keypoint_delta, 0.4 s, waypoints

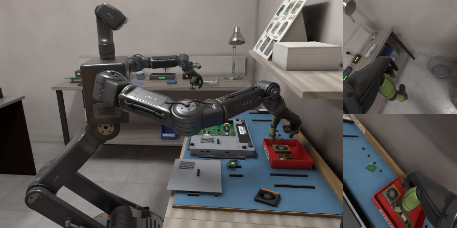R 400 409 957, -2 99 11, 96 -1 28, 41, tips 15 8 124, 15 85 125, 6 43 74, -10 41 66, -22 39 60. L 148 401 1732, 0 100 0, -69 0 -73, 27, tips 16 -17 107, 17 -76 108, 6 -43 74, -10 -40 66, -21 -39 59. Base. Camera 485, -1 31 95, 100 3 0

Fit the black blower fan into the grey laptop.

R427498372514502473489501503t500501500i500500500m500500500r500500500l500500499 L500500500t500500500i500500500m500500500r500500500l500500499 B500500500
